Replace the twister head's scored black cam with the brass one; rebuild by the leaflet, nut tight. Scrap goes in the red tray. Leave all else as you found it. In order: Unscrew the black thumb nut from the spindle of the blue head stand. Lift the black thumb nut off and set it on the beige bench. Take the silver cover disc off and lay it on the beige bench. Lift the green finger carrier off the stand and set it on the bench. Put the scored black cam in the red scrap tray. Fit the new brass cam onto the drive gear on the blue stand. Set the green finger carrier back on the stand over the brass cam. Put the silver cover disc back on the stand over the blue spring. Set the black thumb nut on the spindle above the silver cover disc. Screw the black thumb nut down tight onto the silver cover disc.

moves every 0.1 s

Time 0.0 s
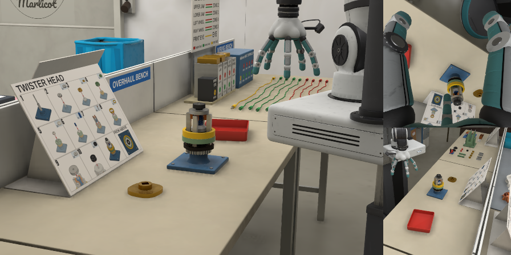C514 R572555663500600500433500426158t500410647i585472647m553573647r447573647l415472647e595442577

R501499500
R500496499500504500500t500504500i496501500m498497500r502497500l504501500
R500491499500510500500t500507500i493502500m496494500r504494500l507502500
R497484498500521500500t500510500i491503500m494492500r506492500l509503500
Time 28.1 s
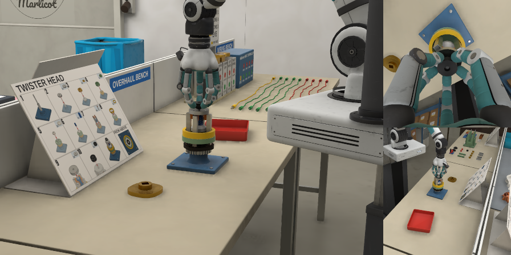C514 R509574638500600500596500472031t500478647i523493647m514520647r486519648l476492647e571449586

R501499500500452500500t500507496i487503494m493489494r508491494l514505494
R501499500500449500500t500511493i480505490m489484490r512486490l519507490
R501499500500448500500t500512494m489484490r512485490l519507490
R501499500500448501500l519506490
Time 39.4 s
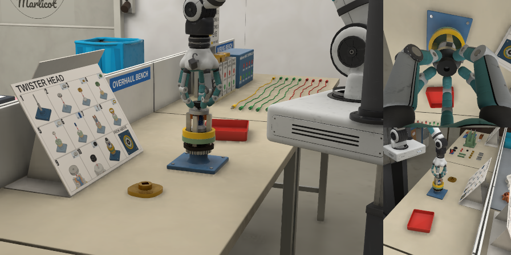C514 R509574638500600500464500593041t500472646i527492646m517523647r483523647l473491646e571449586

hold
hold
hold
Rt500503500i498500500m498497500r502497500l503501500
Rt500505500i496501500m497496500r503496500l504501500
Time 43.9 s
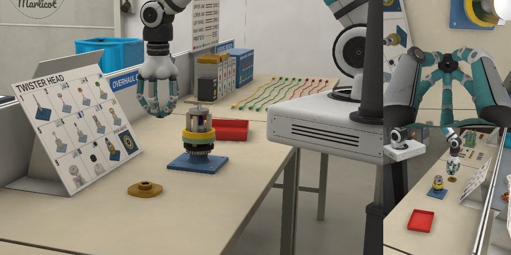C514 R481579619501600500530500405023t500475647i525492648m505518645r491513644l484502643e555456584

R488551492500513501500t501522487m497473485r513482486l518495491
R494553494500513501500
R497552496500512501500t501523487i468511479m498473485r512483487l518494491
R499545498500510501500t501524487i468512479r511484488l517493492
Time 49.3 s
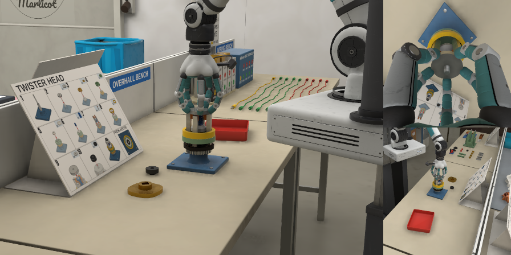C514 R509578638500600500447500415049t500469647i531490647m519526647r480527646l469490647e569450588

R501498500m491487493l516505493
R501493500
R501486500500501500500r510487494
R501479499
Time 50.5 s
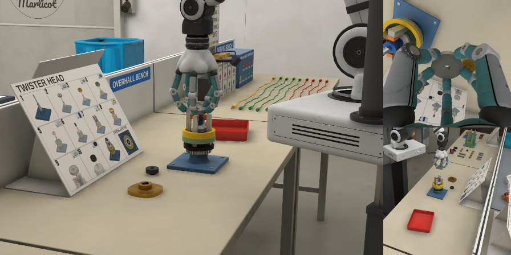C514 R508573607500600501425501434048t500469646i530490646m519525646r480527646l469491646e578444573

R499545476499513500500t500512496l516503494
R500551484499513501500
R501552489500512501500
R501552493500511501500
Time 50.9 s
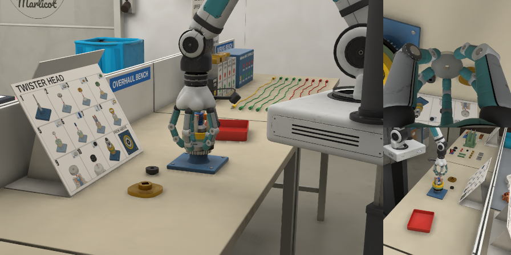C514 R507596600500600500414501449048t500469647i530490647m518525646r480527646l470490647e564449577

R502551495500511500500
R502543498500509500500
R501533499500506501500
R502521500500503501500
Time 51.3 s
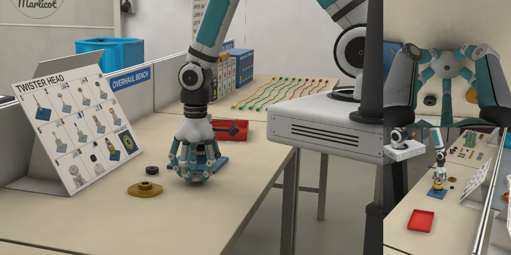C514 R507613599501600500409501459048t500469647i530490647m518525646r480527646l470490647e549459582

R502512500
R502505500
hold
hold
R501500500t500509497i489505496m493490496r508490496l513502495
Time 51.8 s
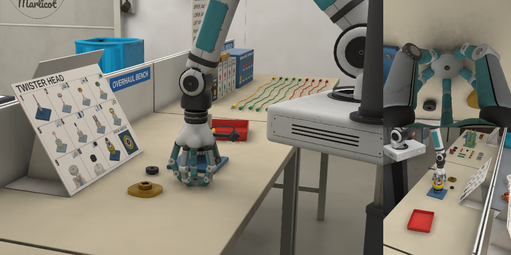C514 R507616599500600500409500460048t500469647i531490647m519525647r480527646l470490647e547461583

Rt500503499i496502499m498497499r503497499l504501499
Rt500499500i501500500m500501500r500501500l499500500
hold
Rt500499500m500501500r499500500
R501499500i501500500m501501500r500501500l499500500
R501493500t500497500i503499500m502502500r498502500l497499500
R501485500500501500500t500492500i507498500m504505500r496506500l493498500
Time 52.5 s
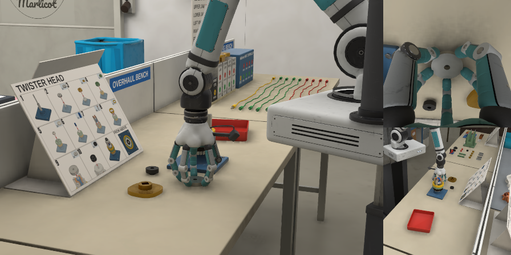C514 R507615599500600500409500459053t500466647i533489647m520528647r478529647l467490647e547460583

R502470501500504500500t500490500i509497500m505507500r495508500l491497500
R502458501500507500500t500489500i510497500m506509500r494509500l490496500
R501450503500510500500t500490500i510497500m507509500r494509500l490496500
R501446505500511500500t500490500i511497500m507510500r493509500l490496500
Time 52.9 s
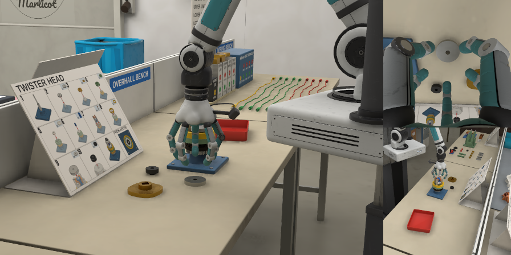C514 R507599599500600501405500469077t500453647i544486647m526537647r472538647l456486647e560451578

R502445509499512500500t500490500i511496500m507510500r493510500l489497500
R502447514499513500500t500489500i511496500m507510500r493510500l489497500
R502450521500513500500t500491500i509497500m506508500r495508500l491497500
R503455529500514500500r497504500
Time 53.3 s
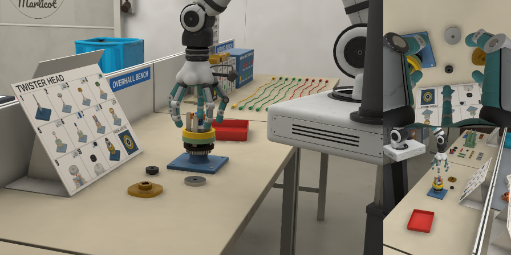C514 R507578604500600500401500485101t500442647i555482647m534547647r465548647l445482647e576444573

R504468539500513499500t500497499r499501499
R504482548500512499500
R504495553500512500500
R504503551500511500500
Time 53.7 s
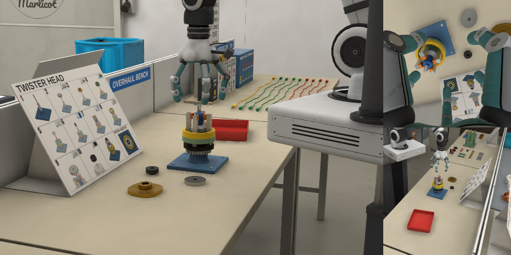C514 R508567625500600500400500507108t500438646i559481647m536550647r463550646l442481647e577445578

R504511540501509500500
R503517527501508500500
R502526513
R502536503
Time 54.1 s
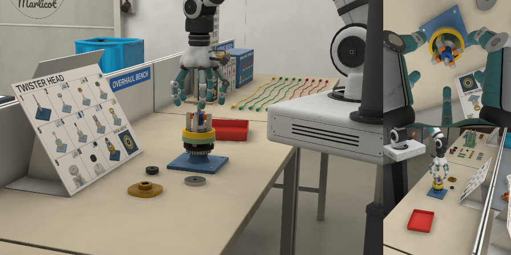C514 R509574638500600499402500518108t500438646i559481647m536550647r463550646l442481647e571449587

R501542500
R501543499
R502534499
R502523500
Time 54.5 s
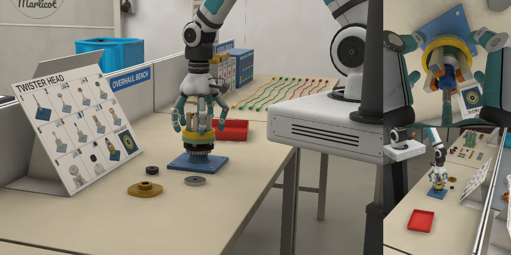C514 R509592638500600500402500518108t500438646i559481647m536550647r463550646l442481647e562455593

R502515500
R501511500
R501506500
R501501500
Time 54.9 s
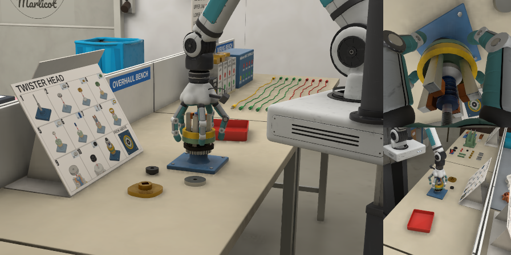C514 R509598638500600500402500518108t500438646i559481647m536550647r463550646l442481647e560457596

hold
hold
Rt500502501i499500500m499499500r502498501l501500500
Rt500505501i496501500m497496500r504496501l504501500
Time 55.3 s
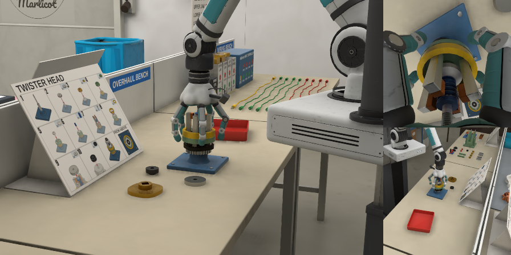C514 R509598638500600500402500518108t500438647i559481647m536550647r463550646l442481647e560457596

Rt500505500
Rt500504500i496501500m497496500r503496500l504502500
Rt500504500i496502500m497496500r502496500l504502500
Rt500505500i496502500m497496500r503496500l504502500
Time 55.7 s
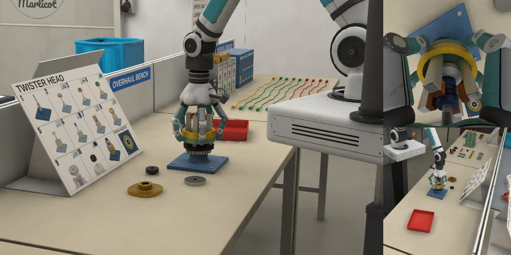C514 R509598638500600500402500518095t500444647i554483647m533545647r468545647l447483647e560457596

Rt500505500i495502500m497496500r503496500l505501500
Rt500505500i495501500m497496500r503496500l505501500
Rt500500499i495501500m500499500r503496500l505501500
Rt500506498i492502498m495493498r505493498l508503498
Rt500520495i474508493m484478493r516478493l526508493
Rt500532490i459513483m475465483r525466483l541513483
Rt500535488i455515480m472462480r527462480l545514480
hold
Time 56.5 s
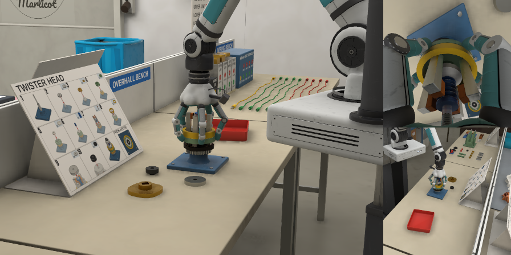C514 R509598638500600500402500518086t500449646i548484646m530541646r471541646l451485646e560457596

R501497500
R501493500i457514481
R501488500
R501485500
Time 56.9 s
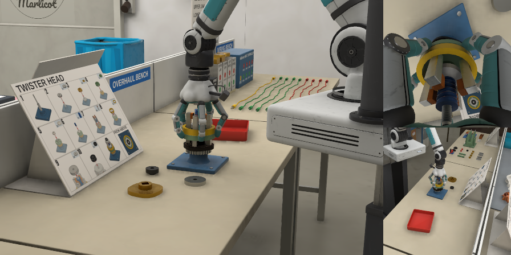C514 R509595638500600500402500518086t500449646i548484646m529541646r471541646l451485646e561456595

R501484500
R501484500
R501483500
R501477500
